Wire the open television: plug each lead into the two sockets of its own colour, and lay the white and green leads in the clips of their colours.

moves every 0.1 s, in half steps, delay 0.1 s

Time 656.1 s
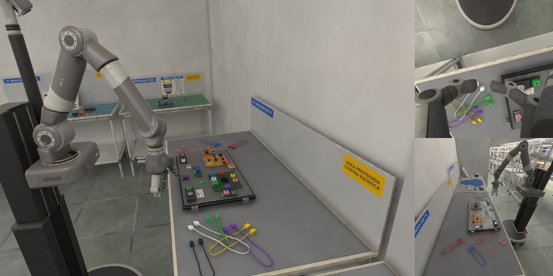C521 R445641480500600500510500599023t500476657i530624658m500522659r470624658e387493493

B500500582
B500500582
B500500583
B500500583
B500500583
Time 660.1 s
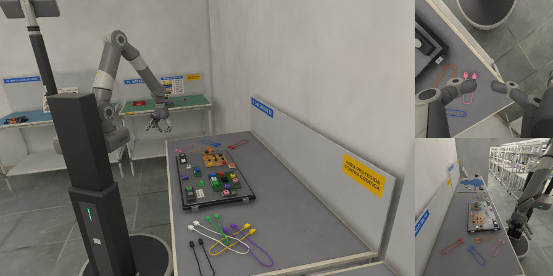C521 R417641660500600500417500555025t500475658i530624657m500523660r470624657e377493614

B501500500
B503500500
B504500500
B505500500
B506500500
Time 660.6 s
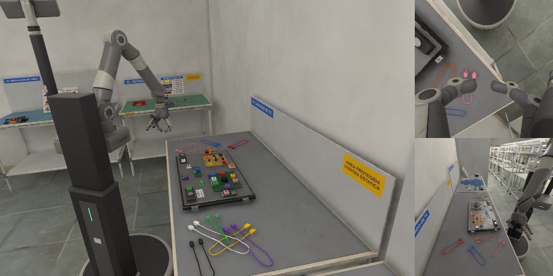C521 R417641660500600500417500555025t500475658i530624657m500523660r470624657e377493615

B506500500
B507500500
B508500500
B508500500
B509500500
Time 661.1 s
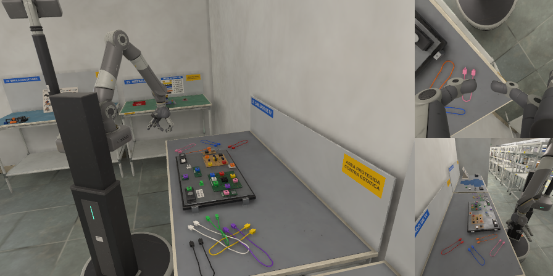C521 R418641664500600500417500555025t500475658i530624657m500523660r470624657e379493619

R500500500 B509500500
B510500500
B510500500
B510500500
B510500500
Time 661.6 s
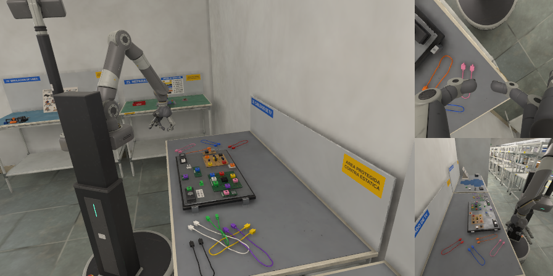C521 R420641669500600500417500555025t500475658i530624657m500523660r470624657e381493624

B511500500
B511500500
B510500500
B510500500
B510500500
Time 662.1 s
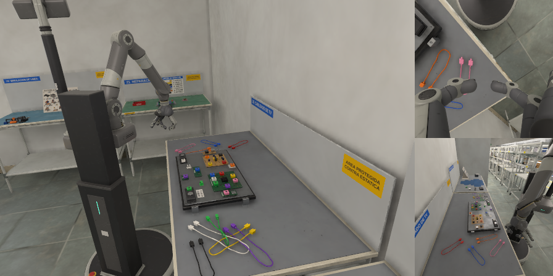C521 R422641674500600500417500555025t500475658i530624657m500523660r470624657e382493629

B510500500
B510500500
B509500500
B508500500
B508500500
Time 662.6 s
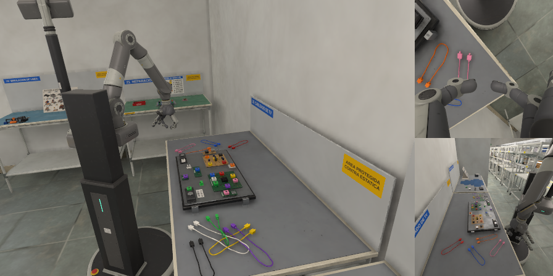C521 R424641679500600500417500555025t500475658i530624657m500523660r470624657e384493634

B507500500
B506500500
B506500499
B505500499
B504500500
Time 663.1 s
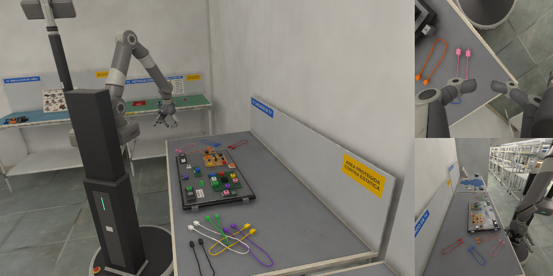C521 R425641683500600500417500556025t500475658i530624657m500523660r470624657e386493638

B503500500
hold
B501500500
hold
hold
